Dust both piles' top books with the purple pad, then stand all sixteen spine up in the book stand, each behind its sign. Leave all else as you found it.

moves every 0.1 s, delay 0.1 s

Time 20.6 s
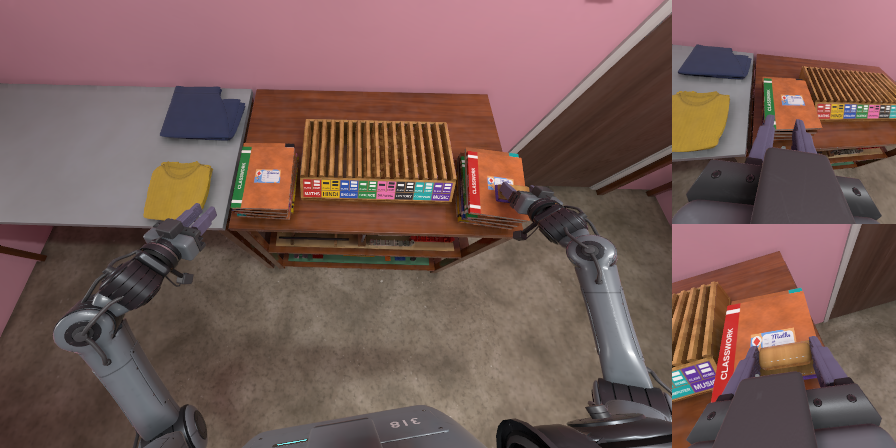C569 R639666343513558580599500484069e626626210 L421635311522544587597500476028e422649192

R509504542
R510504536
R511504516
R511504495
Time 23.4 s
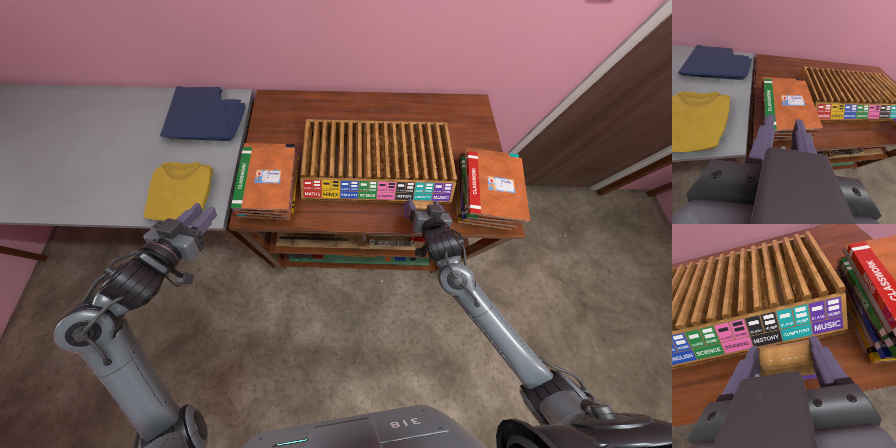C569 R566678334506558581600500492069e606641210 L421635311521544587597500476028e422649192

R486530500
R496522500
R500512500
hold
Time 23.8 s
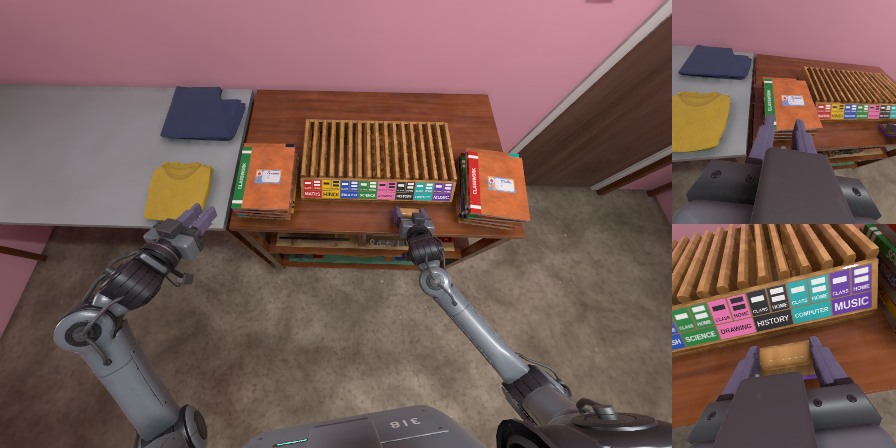C569 R561689334506558581600500493069e600645212 L421635311521544587597500476028e422649192

hold
R500501499500500500522
hold
R500500499
R500500498
R500499498
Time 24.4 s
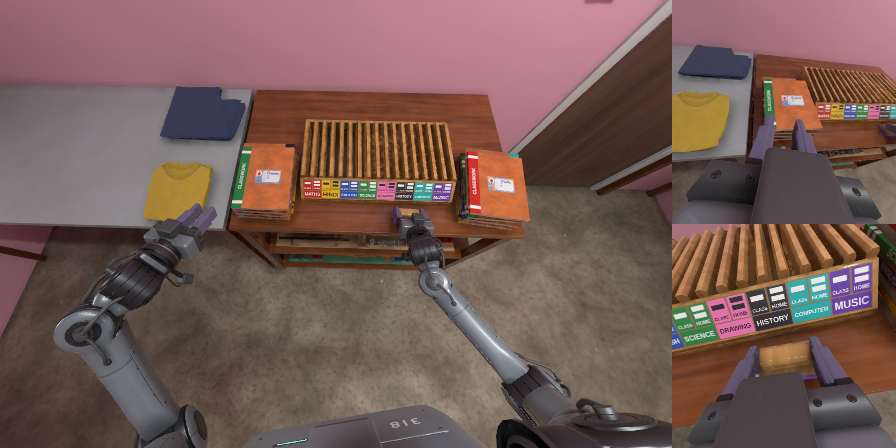C569 R561690334506558581600500493076e599645211 L421635311522544587597500476028e422649192

R501498498
R500496497
R500494495
R499490489
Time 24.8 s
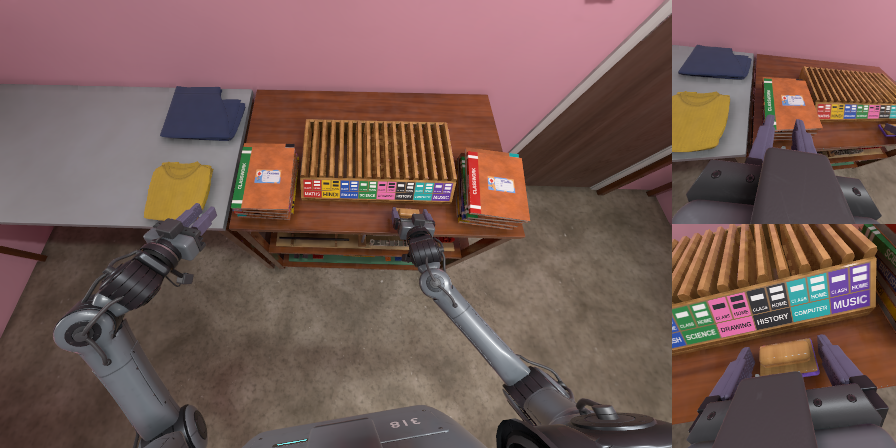C569 R561689333506558581600500493091e600644211 L421635311522544587597500476028e422649192

R499484483
R499479477
R499476475
R499484484e508495491
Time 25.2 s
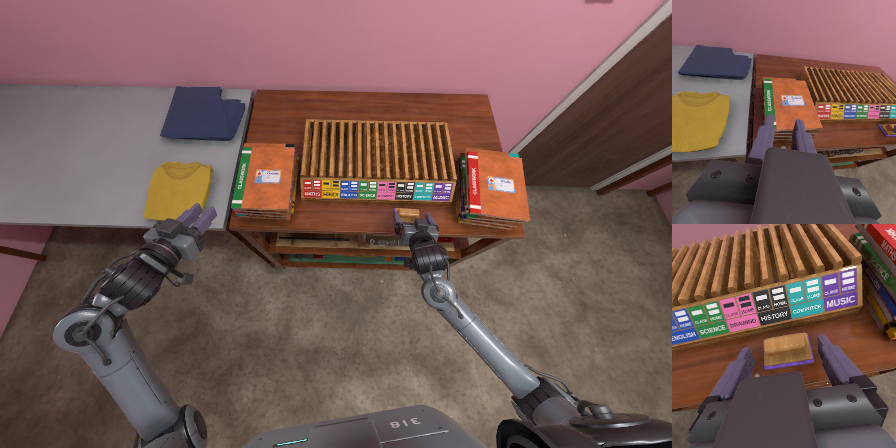C569 R561682326506558581600500493091e603643205 L421635311522544587597500476028e422649192

R499495495
hold
hold
hold
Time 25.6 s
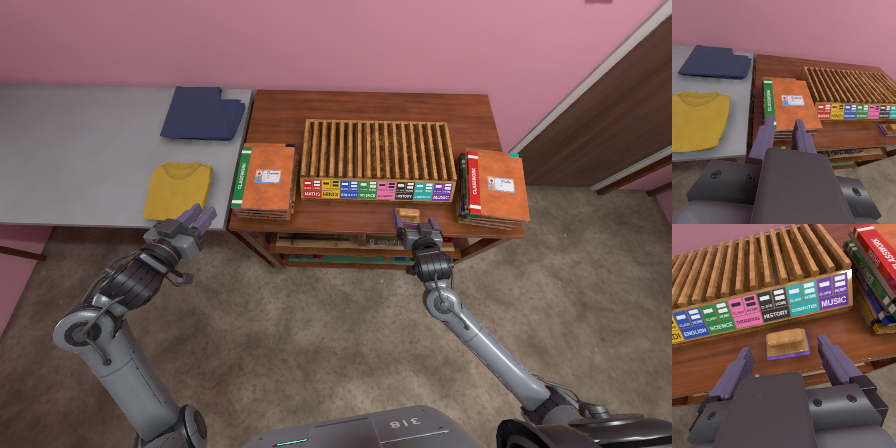C569 R560678322506558581600500493091e605641203 L421635311522544587597500476028e422649192

hold
R500488502498499498460
R500475504496498495460
R501463507494496492460
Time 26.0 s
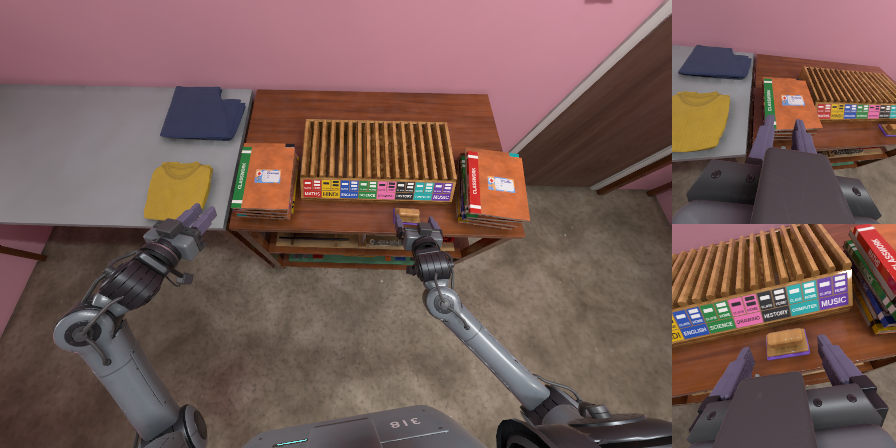C569 R560676322506559580600499493091e605641204 L421635311522544587597500476028e422649192

R503455508493495489500
R507452509493495487460
R512455510493494486463e526481549
R518463510493493485500
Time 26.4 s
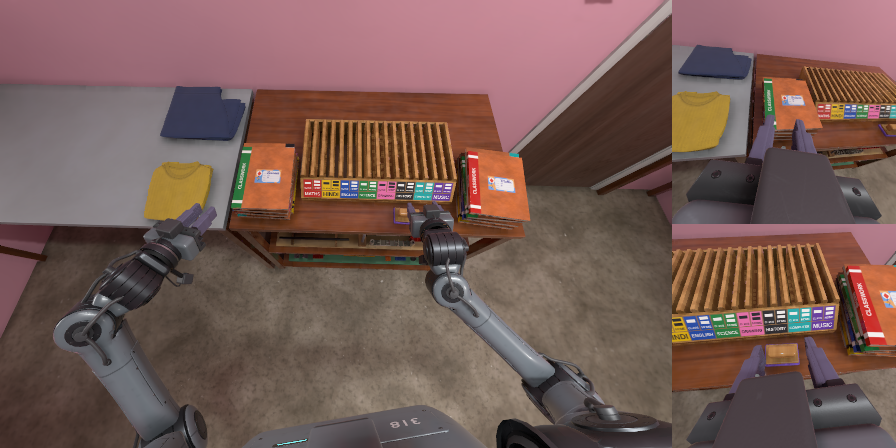C569 R562658325510565575599483501051e609639218 L421635311521544587597500476028e422649192

R524471509494493484500
R527480509497493485500
R531488510498492485500
R535496509499492484500
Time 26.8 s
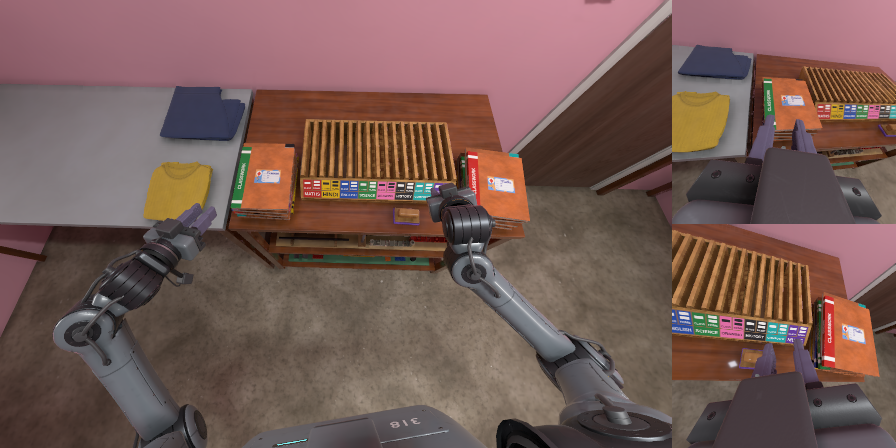C569 R571644329518568571591461514027e614635226 L421635311522544587597500476028e422649192

R539503509501492484500
R544509510502492484500
R545516508503492484500
R546520508504492485500
